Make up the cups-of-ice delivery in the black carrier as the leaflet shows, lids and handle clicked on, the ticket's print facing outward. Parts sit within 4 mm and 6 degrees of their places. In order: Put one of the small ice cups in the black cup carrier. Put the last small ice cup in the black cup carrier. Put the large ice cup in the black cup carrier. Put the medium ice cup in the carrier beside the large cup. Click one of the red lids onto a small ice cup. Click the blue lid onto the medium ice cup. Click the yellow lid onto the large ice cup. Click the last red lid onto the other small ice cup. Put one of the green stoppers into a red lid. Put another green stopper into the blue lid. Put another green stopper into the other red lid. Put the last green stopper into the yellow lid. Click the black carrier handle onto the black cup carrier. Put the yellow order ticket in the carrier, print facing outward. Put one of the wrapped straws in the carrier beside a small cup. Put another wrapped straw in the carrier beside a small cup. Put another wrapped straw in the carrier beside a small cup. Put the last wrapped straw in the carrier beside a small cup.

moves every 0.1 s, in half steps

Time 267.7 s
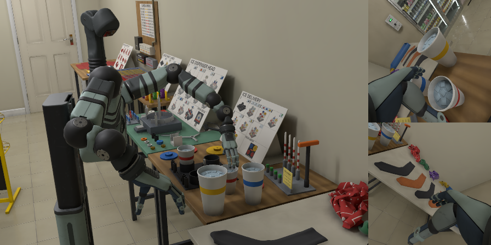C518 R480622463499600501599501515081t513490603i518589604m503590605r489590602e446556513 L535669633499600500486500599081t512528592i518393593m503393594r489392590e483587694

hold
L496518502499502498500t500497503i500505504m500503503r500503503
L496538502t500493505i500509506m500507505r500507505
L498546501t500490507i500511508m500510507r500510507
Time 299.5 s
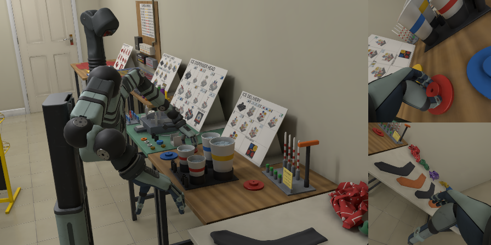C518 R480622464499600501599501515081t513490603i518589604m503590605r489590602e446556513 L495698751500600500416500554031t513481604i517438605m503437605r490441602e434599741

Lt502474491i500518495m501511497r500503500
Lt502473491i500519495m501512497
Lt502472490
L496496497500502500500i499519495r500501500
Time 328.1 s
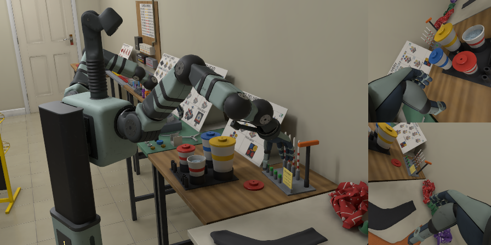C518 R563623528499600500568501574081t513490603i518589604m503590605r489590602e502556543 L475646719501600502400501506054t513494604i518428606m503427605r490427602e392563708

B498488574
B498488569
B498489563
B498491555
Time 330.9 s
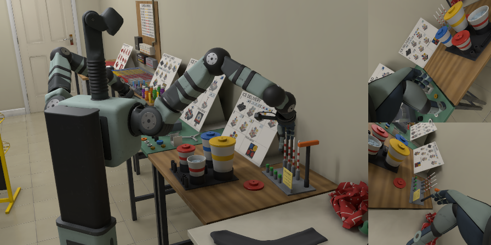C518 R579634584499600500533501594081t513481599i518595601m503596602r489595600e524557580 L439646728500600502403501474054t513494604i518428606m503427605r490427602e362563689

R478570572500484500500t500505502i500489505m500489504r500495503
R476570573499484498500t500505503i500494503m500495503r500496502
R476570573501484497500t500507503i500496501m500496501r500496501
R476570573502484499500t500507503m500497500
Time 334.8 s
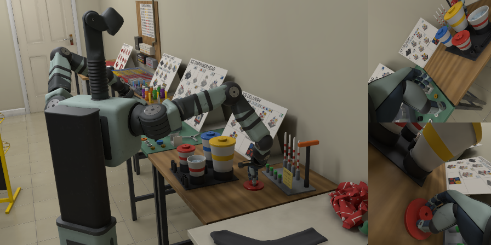C518 R562697643500600500491500600033t513517605i517562605m503563606r490558602e537593616 L439646728500600502403501474054t513494604i518428606m503427605r490427602e362563689

Rt501522494i500492498
Rt501521494i500490497m501487496r500498500
R495494498500498500500i500490498
R484476495500494500500
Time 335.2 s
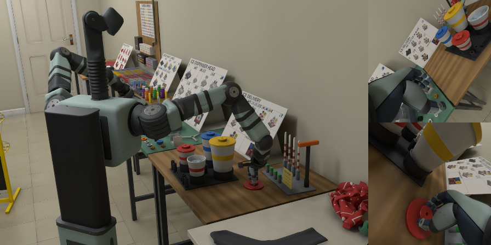C518 R562697643500600500491500600031t513519604i518561605m503563606r490558602e537593616 L439646728500600502403501474054t513494604i518428606m503427605r490427602e362563689

R466454490500488500500
R436446481500480500500
R413448475500474500500t501523493
R402450471500472500500r500496499
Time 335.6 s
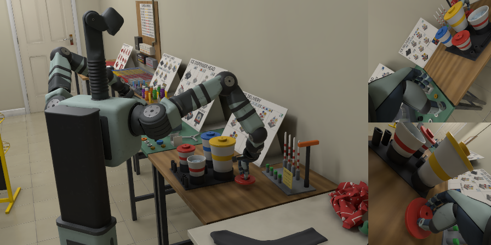C518 R551687640500600501478499597031t513519604i518561605m503563606r489557602e532582618 L439646728500600502403501474054t513494604i518428606m503427605r490427602e362563689

R401450472498470501500t501526492i499488497m501486496
R402450471498470501500t501528490i499486496m501485495r500496499
R401452469498472501500t501530489m501484495
R401452469498472501500
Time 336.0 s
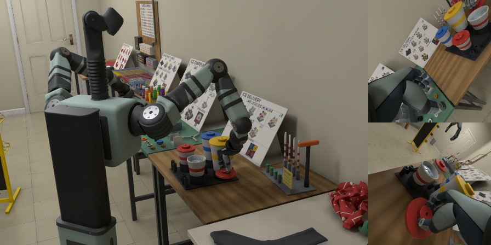C518 R530676634500600501458500591030t513519604i518560605m504562606r489556602e523571623 L439646728500600502403500474054t513494604i518428606m503427605r490427602e362563689

R401450474498470501500
R404448488498468501500
R411450509498466501500
R431458546498466501500e416470542
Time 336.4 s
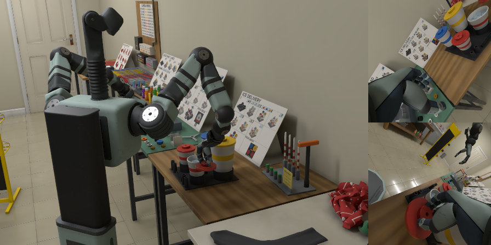C518 R511666632501600500439500579030t513519604i518560605m504563606r489556602e510561628 L439646728500600502403501474054t513494604i518428606m503427605r490427602e362563689

R453466580501466502500t501527490i499488497m500485495r501499500e418484546
R473474597501470502500t501524493i499490498m500486496
R484482593500474500500t500521494i499492498m500487496
R491496567500480500500
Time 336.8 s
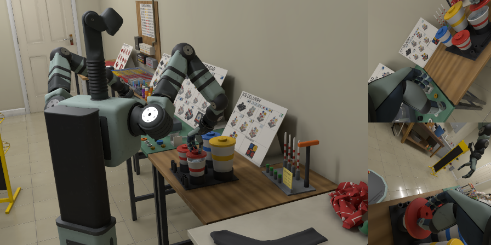C518 R504660651500600500423501563031t513519604i517561605m503562606r490556602e495558636 L439647728500600502403501474054t513494604i518428606m503427605r490427602e362563689

R495510538501486502500t500524493i500490498m501486496
R498514514503492501500t501528490i500488497r500498499
R499510503502496499500
Rt500524493i499490498
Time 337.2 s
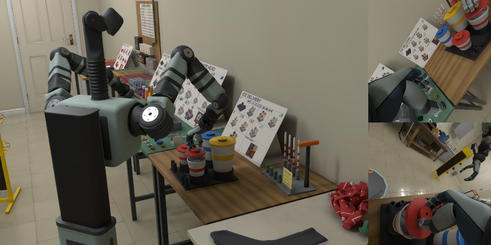C518 R503662656500600500418500557030t513519604i518560605m503562606r489556602e495561638 L439646728500600502403501474054t513494604i518428606m503427605r490427602e362563689

Rt500521494i499492498m500487496
R499500498
hold
hold
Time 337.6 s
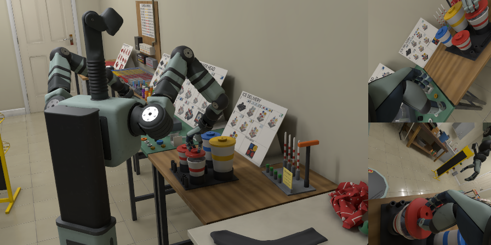C518 R503663656500600500418500557031t513518604i517561605m503562606r489556602e495561639 L439646728500600502403501474054t513494604i518428606m503427605r490427602e362563689

hold
hold
hold
R500500496
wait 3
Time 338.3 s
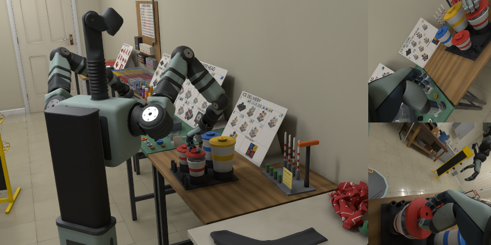C518 R503663656500600500418500557031t513518604i517561605m503562606r489556602e495561639 L439646728500600502403501474054t513494604i518428606m503427605r490427602e362563689

R502514495506500499500
R503530492511500499500
R503532492
R502526495
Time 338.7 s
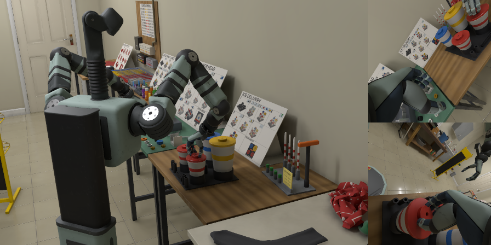C518 R504668655501600505418498557031t513518604i517561605m502562606r489556602e499565639 L439646728500600502403501474054t513494604i518428606m503427605r490427602e362563689

R499524498
R497522499
R499524498t500525492i500491498m501487495
R501528497t503529491i500489498m501488497r501497500
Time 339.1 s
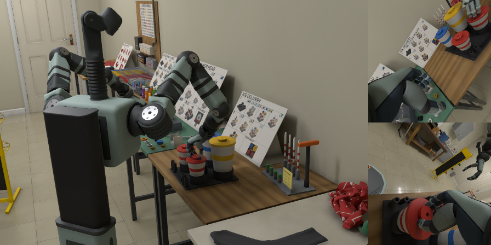C518 R503670655501600506418498557031t513517604i517559604m503561605r489555601e500567640 L439646728500600502403501474054t513494604i518428606m503427605r490427602e362563689

Rt503532489i500488497m501488497
R501524497498498501500
R501514497r500498500
R501502497r500499500
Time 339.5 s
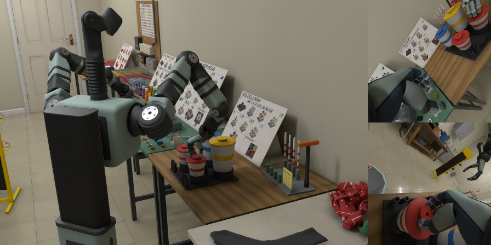C518 R503670655502600505418498557030t514518604i518559604m503561605r489555602e500567640 L439647728500600502403501475054t513494604i518428606m503427605r490427602e362563689

R501500497
hold
hold
hold
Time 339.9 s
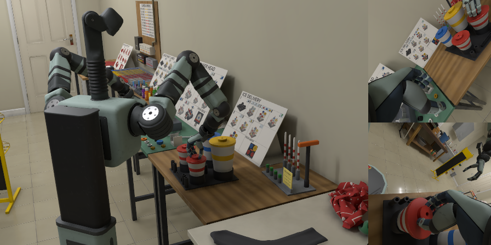C518 R504670655501600505418498557030t514519604i518560605m503562606r489556602e500566640 L439646728500600502403501474054t513494604i518428606m503427605r490427602e362563689

Rt501524493i499490498m501490497
R499500498t500508498i500497499m500496499r500499500
Rt500499500i500501500m500501500r500501500
hold
Ri500501500m500501500r500501500
R498498496t500500499i500501500m500501500r500502500
R499486498t500498500i500503500m500503500r500504500
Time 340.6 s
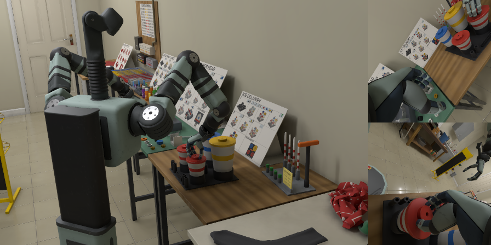C518 R503669655501600505418498557035t514516604i518562605m503564606r489557602e500566640 L439646728500600502403501474054t513494604i518428606m503427605r490427602e362563689

R501474497t500493500i500507500m500507499r500510500
R501476497t499490500i500510500m500508499r500512500
R498484496t499492500r500512500
Rm501502500
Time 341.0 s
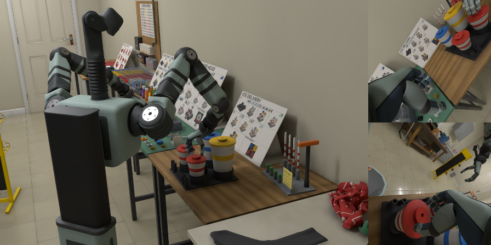C518 R504665655501600505418498557053t513507604i518572605m503572605r489571602e498563638 L439646728500600502403501474054t513494604i518428606m503427605r490427602e362563689

Ri500501500
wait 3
Rt500499500i500502501m500501500r500499500
Rt500494501i500507502m500506501r501487496
Rt500488500i501513500m501512501r501467481
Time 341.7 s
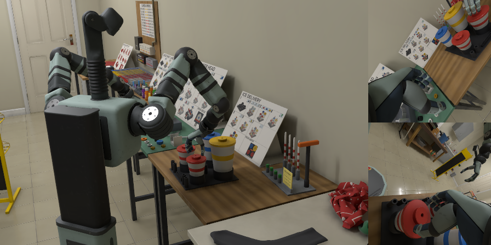C518 R504665655501600505418498557058t513504604i518576606m504574605r489569602e498563638 L439646728500600502403501474054t513494604i518428606m503427605r490427602e362563689

Rt500486499i502513499m502515500r502465465
Rt500490498i502509498m502512499r503476462
Rr502491474
hold
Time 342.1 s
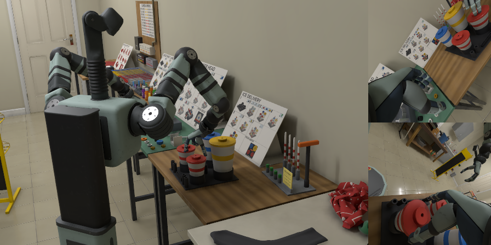C518 R504665655501600505418498557081t513491603i520589604m505589605r492534562e498563638 L439646728500600502403501474054t513494604i518428606m503427605r490427602e362563689

Rt500499500m500501500r500499495
Rr500501496
hold
R502494499500502500500t500506501i500499500m500498500
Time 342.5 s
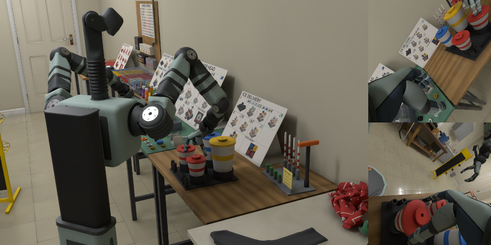C518 R504665655501600505418498557081t512489603i520589604m506590605r492534556e498563638 L439646728500600502403501474054t513494604i518428606m503427605r490427602e362563689

R517472503500512500500t500510501i500495501m500495500
R534448505500522500500t500511501i500492501m500491500e506460459
R551434508500530500500t500511500i500490500m500490500e509452446
R563432509500536500500t500511500i500490500m500489500
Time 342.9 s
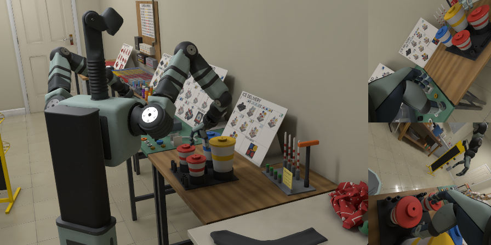C518 R510656656501600504427498568067t513501605i520580605m506581605r492534555e499555631 L439646728500600502403501474054t513494604i518428606m503427605r490427602e362563689

R571440511500538500500t500511500i500490500m500489500
R575452516501538502500t500511500i500490500m500489500
R581468517499538503500t500511500i500489500m500489500
R587480517500538500500t500511500i500489500m500489500
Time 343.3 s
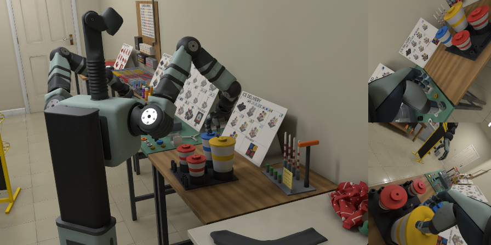C518 R526646660501600503448498585041t513515605i520568605m505568605r492534555e502551623 L439646728500600502403501474054t513494604i518428606m503427605r490427602e362563689

R593494516500538500500t500503500i500489500m500489500
R596506517500538500500t500503500i500495500m500495500
R597520518500538500500t500500499i500498500m500498500
R595530519500538500500t500508498i499497499m500497499
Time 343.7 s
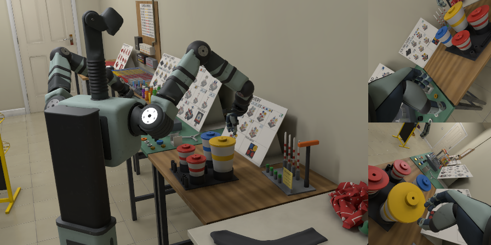C518 R547647663501600502474498597027t513520604i520559605m505559605r492534555e511556621 L439646728500600502403501474054t513494604i518428606m503427605r490427602e362563689

R591540517500538500500t499500500i500498500m500498500
R587546517502538499500t500501500m500498500
R580554516502538499500t501511498i499494499m500494498r500500498
R572562513500538500500t500499500i500499500m500499500r500499500
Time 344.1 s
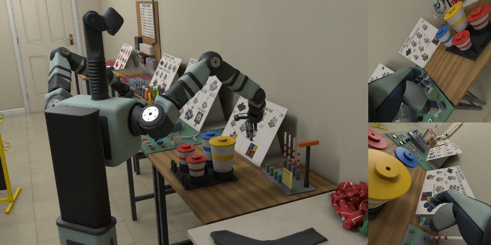C518 R566657667501600501502499600019t513524604i520556605m505556605r492534555e521567621 L439646728500600502403501474054t513494604i518428606m503427605r490427602e362563689

R564570512500538500500t500498501i500501500m500501500r500500501
R560576512500538500500m500503501r500500501
R552580510500536500500
R544578507500534500500
